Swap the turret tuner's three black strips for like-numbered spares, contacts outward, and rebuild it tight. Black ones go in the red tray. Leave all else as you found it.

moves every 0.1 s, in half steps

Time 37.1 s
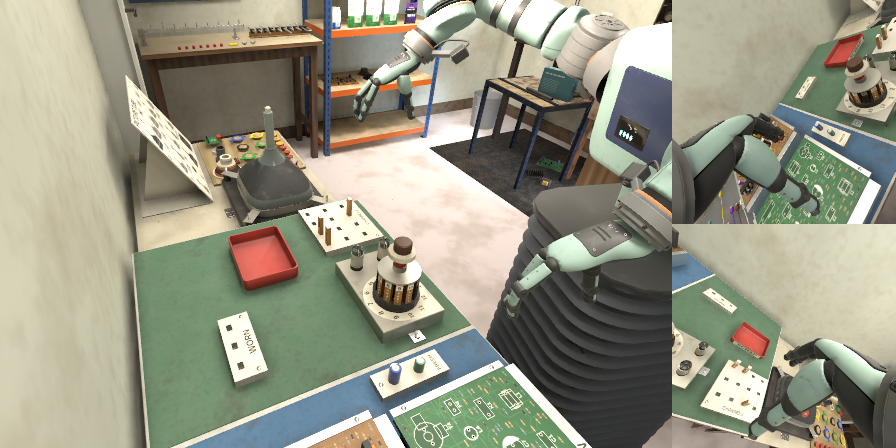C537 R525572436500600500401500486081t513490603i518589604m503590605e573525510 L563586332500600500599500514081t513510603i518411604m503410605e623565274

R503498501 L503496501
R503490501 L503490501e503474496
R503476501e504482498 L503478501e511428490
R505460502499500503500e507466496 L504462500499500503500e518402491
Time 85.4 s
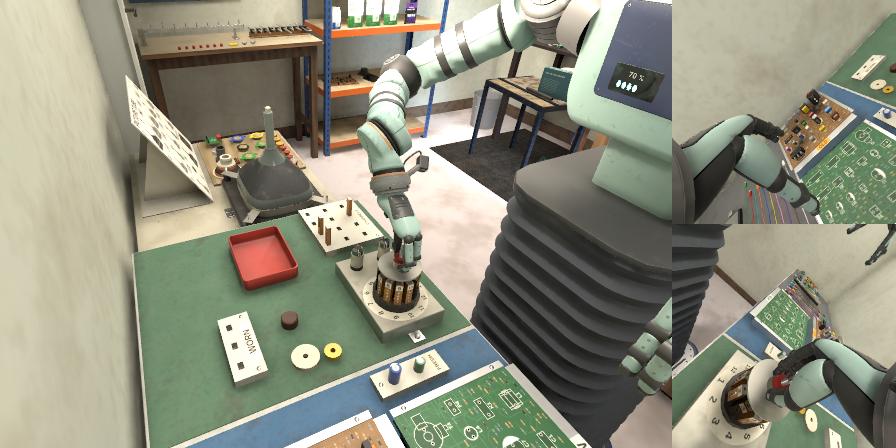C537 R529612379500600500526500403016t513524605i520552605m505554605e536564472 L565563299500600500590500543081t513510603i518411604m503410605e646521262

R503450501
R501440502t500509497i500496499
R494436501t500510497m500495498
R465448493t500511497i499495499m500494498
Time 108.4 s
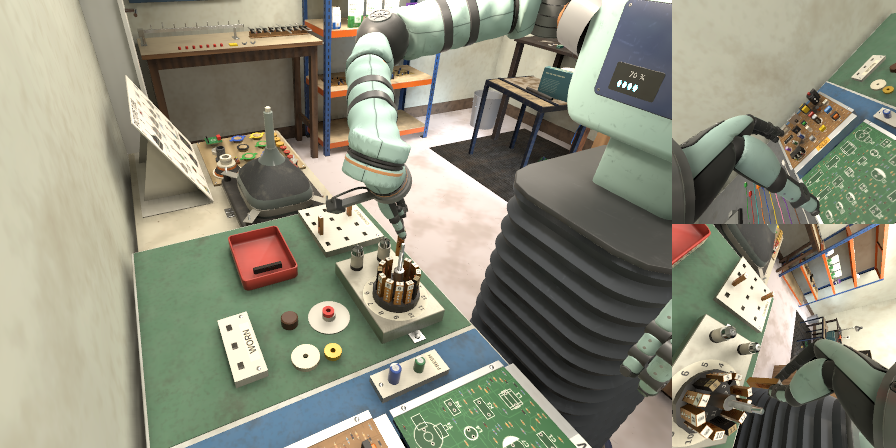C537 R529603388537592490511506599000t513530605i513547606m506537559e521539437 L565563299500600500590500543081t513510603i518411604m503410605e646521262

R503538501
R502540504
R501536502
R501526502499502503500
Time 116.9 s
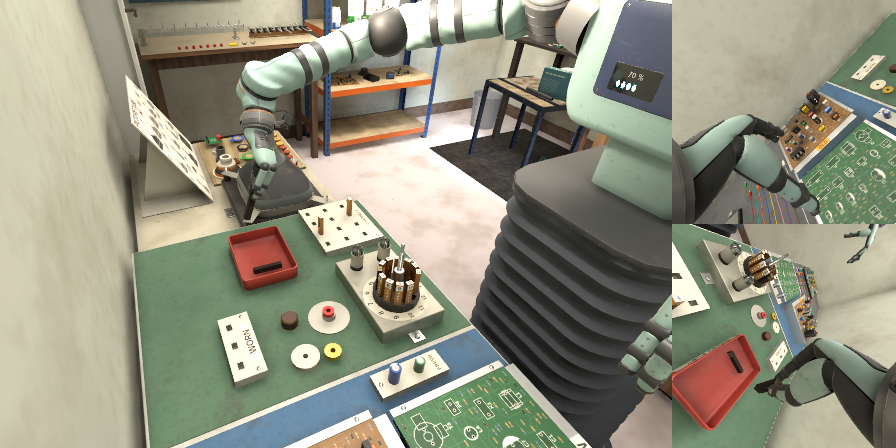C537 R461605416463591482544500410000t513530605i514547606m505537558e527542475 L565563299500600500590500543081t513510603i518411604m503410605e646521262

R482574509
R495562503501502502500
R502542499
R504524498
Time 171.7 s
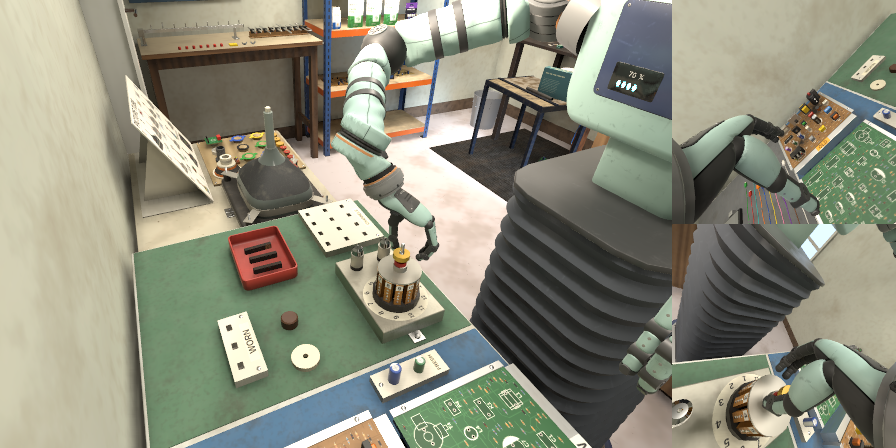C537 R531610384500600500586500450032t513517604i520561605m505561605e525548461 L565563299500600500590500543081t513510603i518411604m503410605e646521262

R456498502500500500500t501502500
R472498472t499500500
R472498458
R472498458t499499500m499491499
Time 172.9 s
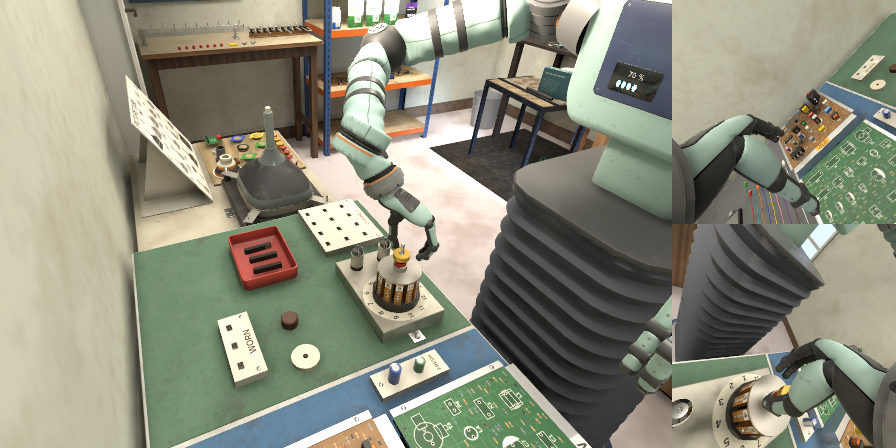C537 R531610384500600500586500450032t513517604i520561605m505562605e524548461 L565563299500600500590500543081t513510603i518411604m503410605e646521262

R456498502t501502500
R472498472t499500500
R472498458m499494499
R472498458t499499500m498491499
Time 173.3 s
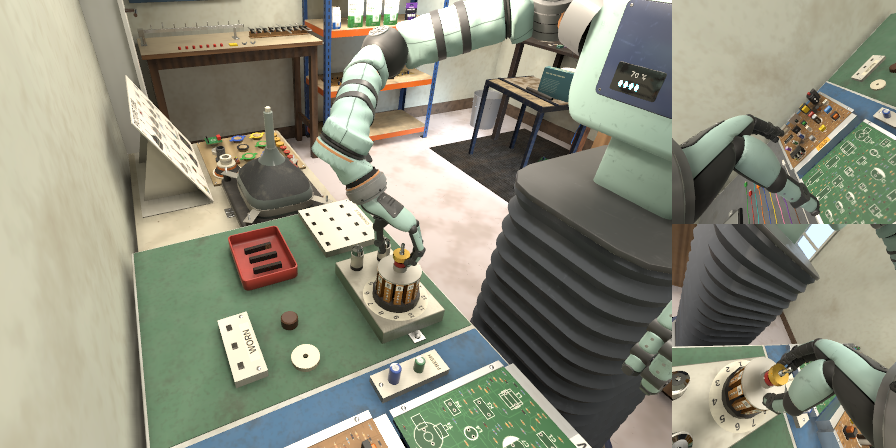C537 R526610380501600500587499450037t513518604i522568606m506566606e524548456 L566563299500600500590500543081t513510603i518411604m503410605e645521262

R505498461m499492499
R542498472i498491499m500498500
R546496501i500497499m500501500
R532496531i500499500
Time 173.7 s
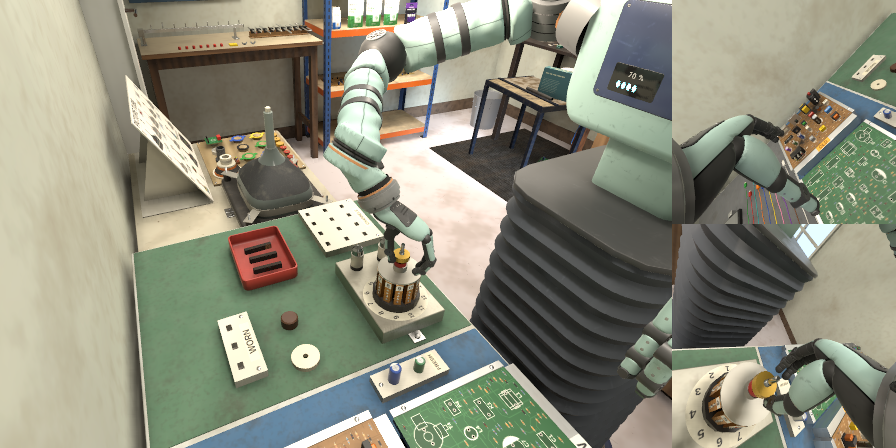C537 R531610375500600500586500450033t509515604i520560605m505561605e523549453 L565563299500600500590500543081t513510603i518411604m503410605e646521262

R529496544i500501500
R527498544t506504500
R496498540t508509500i500501500
R460498532t504507500
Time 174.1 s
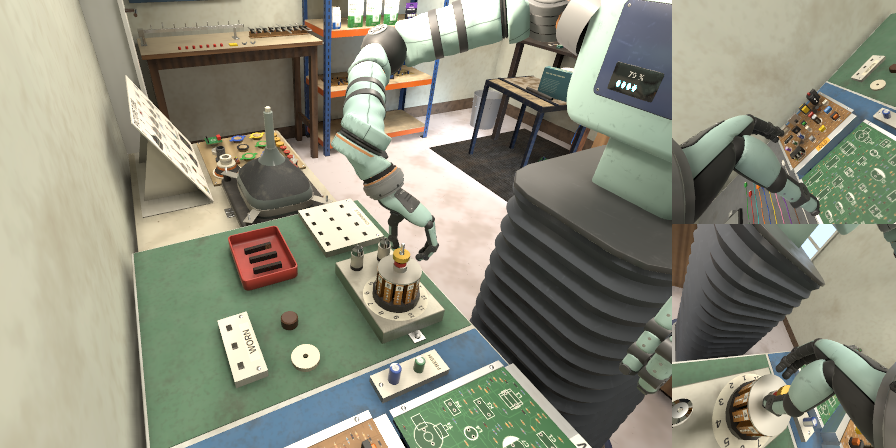C537 R531610384500600500586500450032t513517604i520561605m505561605e525548461 L565563299500600500590500543081t513510603i518411604m503410605e646521262

R458498501t501502500
R476498474t499500500
R496496471t499499500e492496471
R512498480m499492499
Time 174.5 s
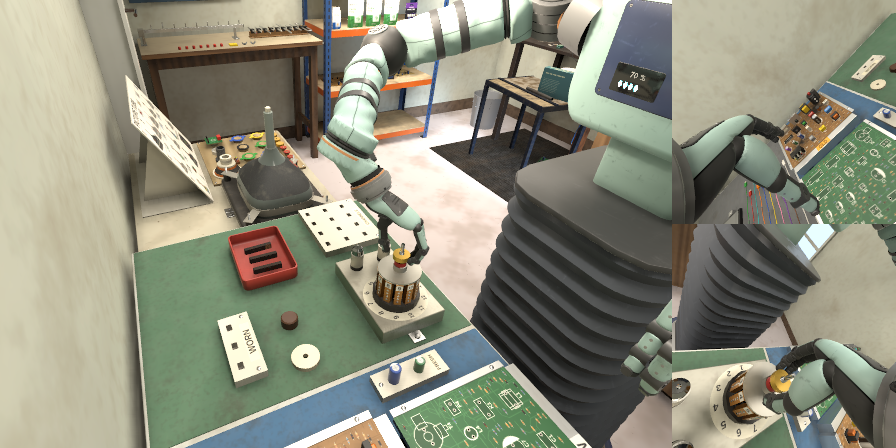C537 R528609380500600500587500450033t513518604i520563605m505564606e524548458 L565563299500600500590500543081t513510603i518411604m503410605e645521262

R513498491m499494499
R509496500m500498500
Rm500501500
hold
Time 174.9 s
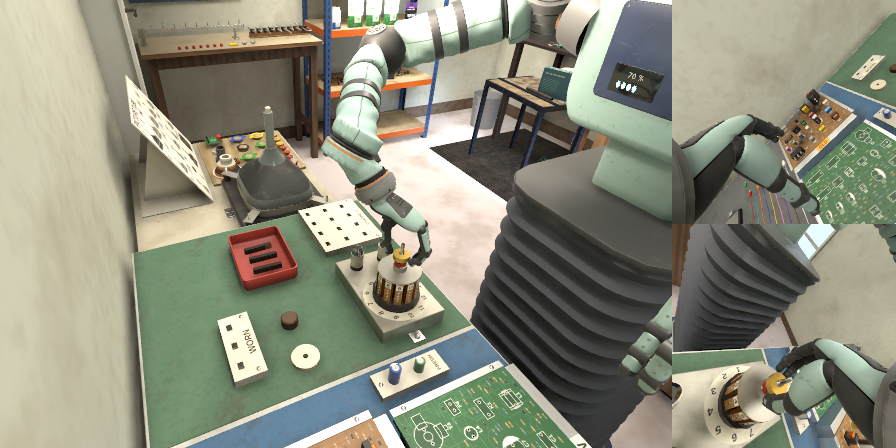C537 R529609379500600500586500450031t513517604i520562605m505561605e523548457 L565563299500600500590500543081t513510603i518411604m503410605e646521262

R504498500
R510500493
R520500492
R529498508
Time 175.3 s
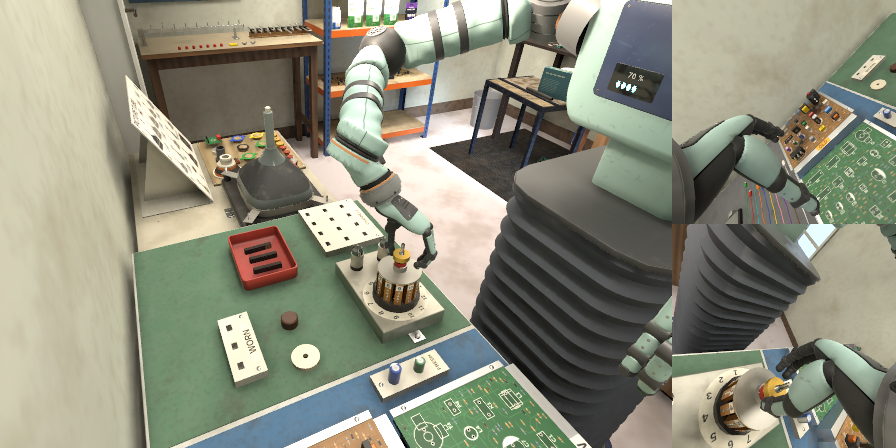C537 R531610378500600500586500450036t513513605i520562605m505562605e524548456 L565563299500600500590500543081t513510603i518411604m503410605e646521262

R528498528
R497496538t500508500
R460496532t500505500
R457498504t500501500
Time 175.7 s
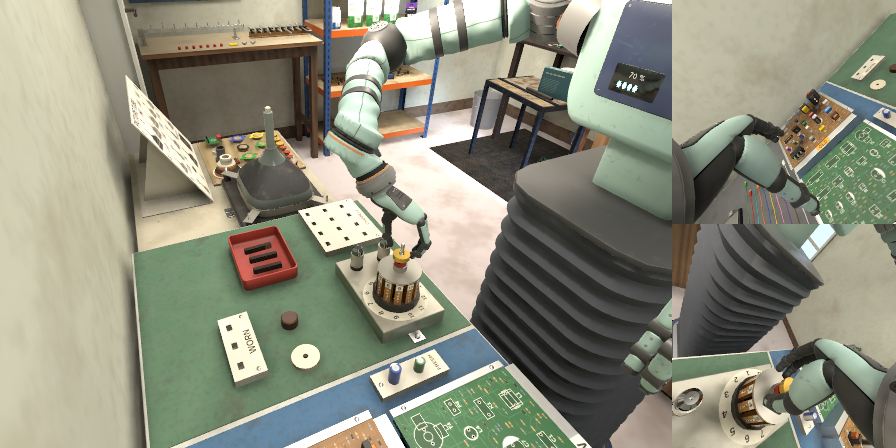C537 R529610385500600500586500450033t513518605i520562605m506565606e524547462 L566563299500600500590500543081t513510603i518411604m503410605e646521262

R471498474
R472498458
R472498458m499491498
R505498461i498493500m499492499
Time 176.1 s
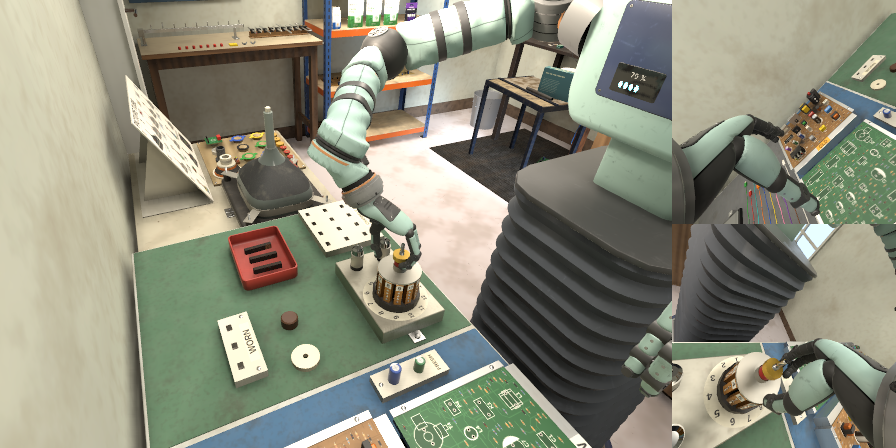C537 R525610377501600500587499450036t513517605i521569606m505563605e523548453 L565563299500600500590500543081t513510603i518411604m503410605e645522262

R543498469i498491500m500498500
R546496501i500497500m500501501
R533496533m500502500
R529496544i500501500
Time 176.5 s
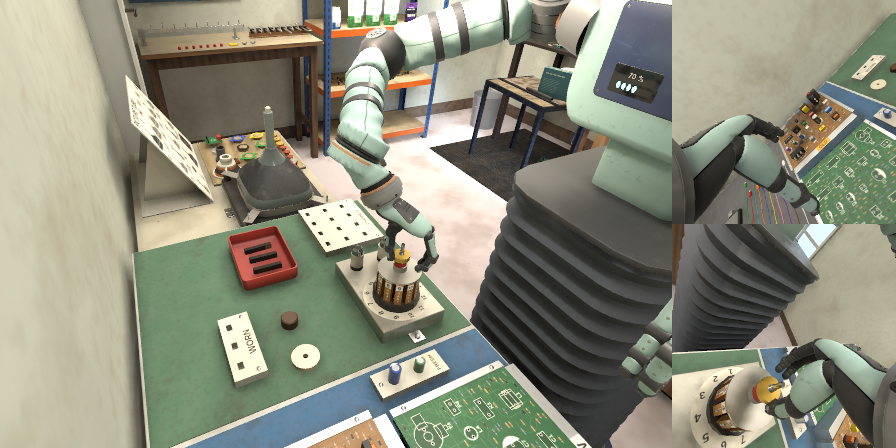C537 R532610377499600500586500450037t506511604i520561606m505561605e523549455 L565563299500600500590500543081t513510603i518411604m503410605e646521262

R527498544t507504500i500501500
R496498540t509509500
R458498533t505507499
R458498501t500502500
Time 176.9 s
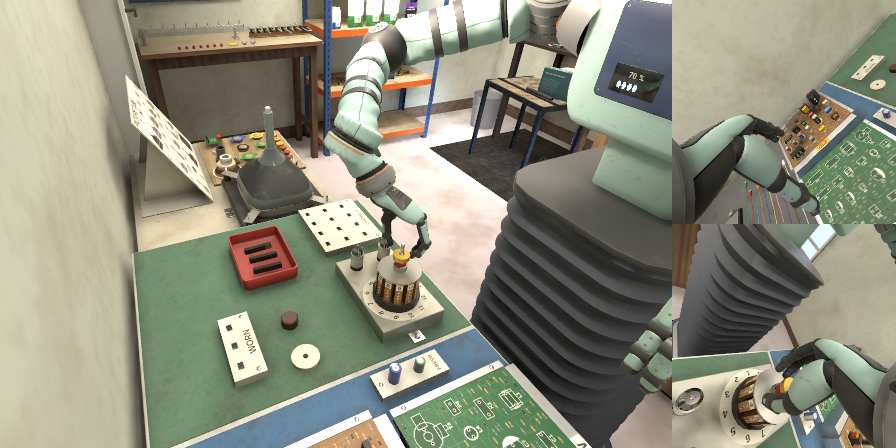C537 R529610385500600500586500450033t515518604i520562606m506565606e524548462 L566563299500600500590500543081t513510603i518411604m503410605e646521262

R472498472t499500500
R472498458t498499500m499494499
R472498458m499491499e492496454
R506498463i498493499m500493499
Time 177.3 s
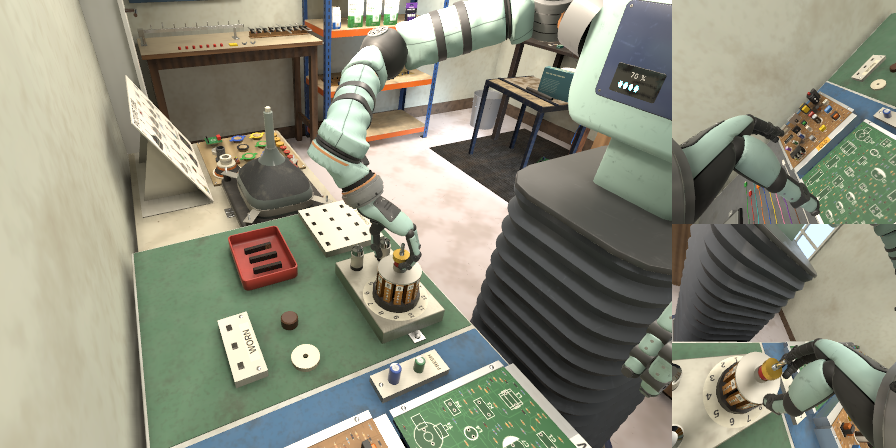C537 R524610376500600500586500450033t513517604i520565606m505561605e523548453 L565563298500600500590500543081t513510603i518411604m503410605e645522262

R542498472i498491499m500499500
R546496501i500497499m500501500
R532496531i501500500
R529496544m500501500
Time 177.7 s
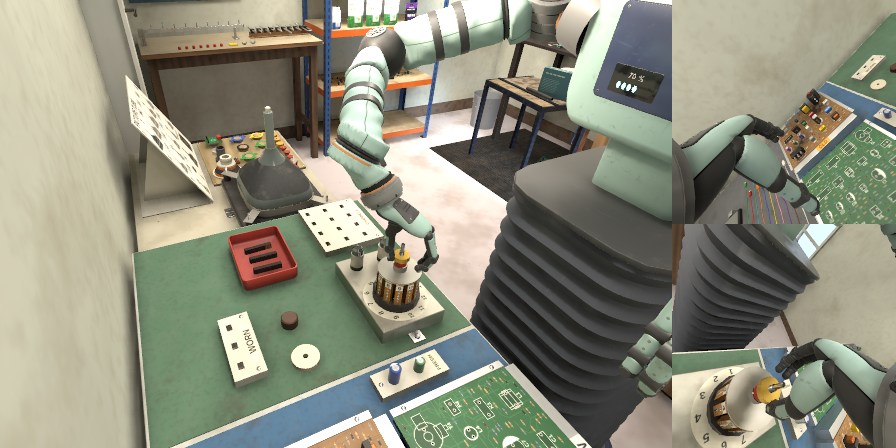C537 R532610377499600500586500450037t506511604i520561605m505561605e523548455 L565563299500600500590500543081t513510603i518411604m503410605e646521262

R527496544t507504500i500501500
R496498540t509509500
R458498533t505507500
R456498502t501502500
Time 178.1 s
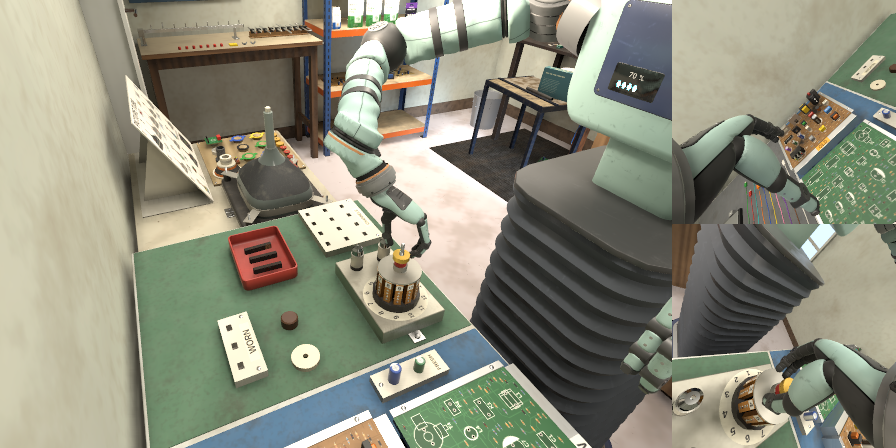C537 R529610385500600500586500450032t514518604i520561605m506564606e524547462 L566563299500600500590500543081t513510603i518411604m503410605e646521262

R472498472t499500500
R472498458
R472498458m498491498
R503498462m499493499
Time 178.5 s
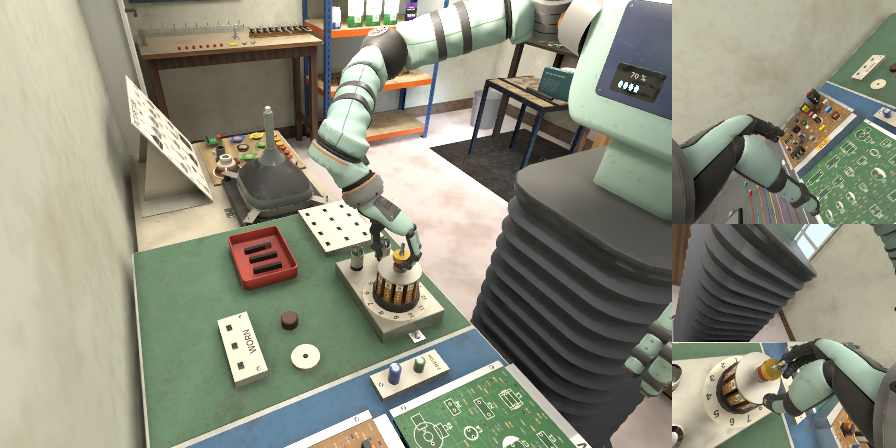C537 R525610377501600500587499450035t513517604i521568605m505562605e523548453 L565563299500600500590500543081t513510603i518411604m503410605e645522262

R542498472i498491500m500499500
R546496501i499497500
R532496531i500500501
R529496544i500501500e503492541
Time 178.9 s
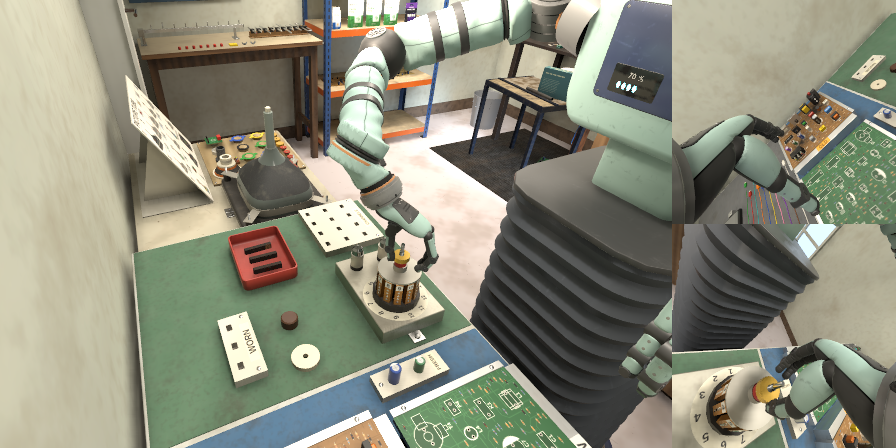C537 R532610377499600500586500450037t506512604i520561606m505561605e523549455 L565563299500600500590500543081t513510603i518411604m503410605e646521262

R528498546
R497498542t509509500
R458496533t505508500
R456498502t501502500
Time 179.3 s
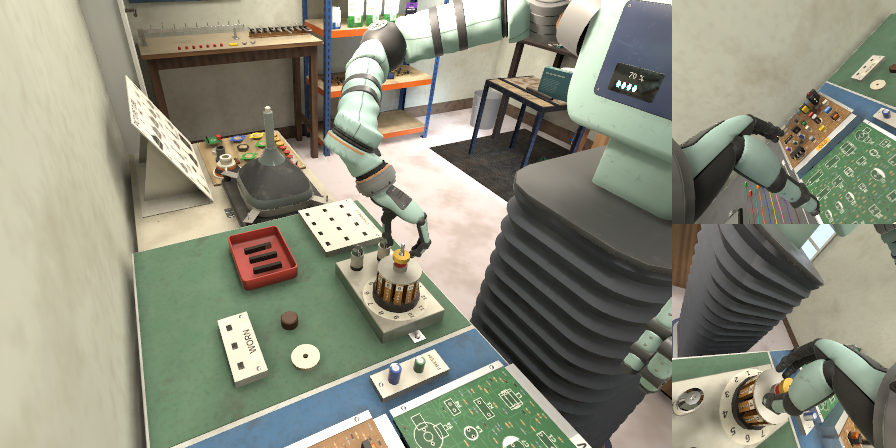C537 R529609385500600500586500450032t514518604i520561605m506564606e524547462 L566562299500600500590500543081t513510603i518411604m503410605e646521262

R477500473
R497500468t499499500
R511500478t499499500m498492499
R512500489i500499500m499493499
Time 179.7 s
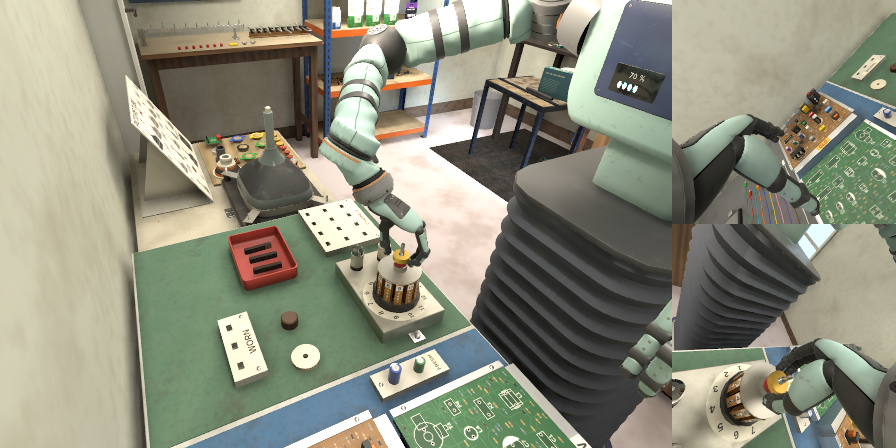C537 R529610380500600500587500450032t513518604i520562605m506562605e523548457 L565563299500600500590500543081t513510603i518411604m503410605e645522262

Rm500498500
Rm500501500
R505496504
hold
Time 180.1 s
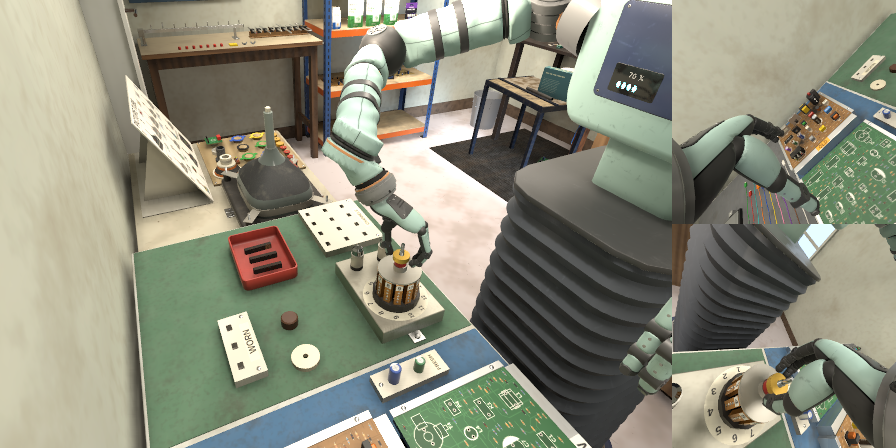C537 R530610379500600500586500450031t513517604i520561605m505561605e523548457 L565563299500600500590500543081t513510603i518411604m503410605e646521262

Rt500502500i500497500m500497500
R500498500500498500500t500505500i500495500m500495500
R500498500500496500500i500495500m500495500
R501498502t500504500i500495500m500495500
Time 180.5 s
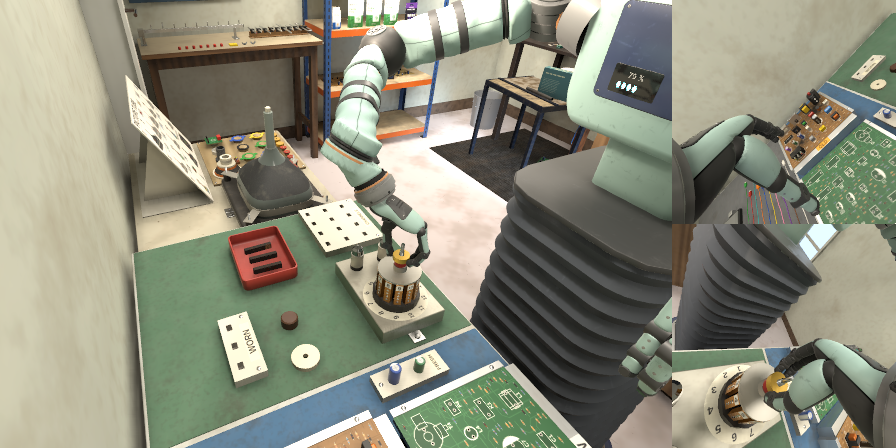C537 R529610379500600500587500451024t513520604i520557606m505557605e523548456 L565563299500600500590500543081t513510603i518411604m503410605e646521262

Rt500499500i500499500m500495500
Rt500504499i500497499m500498499
Rt501514496i499494498m500495497
Rt501517495i499492498m500494497
Ri499493498
Rt501516496i499492498m500492498
Rm500492497
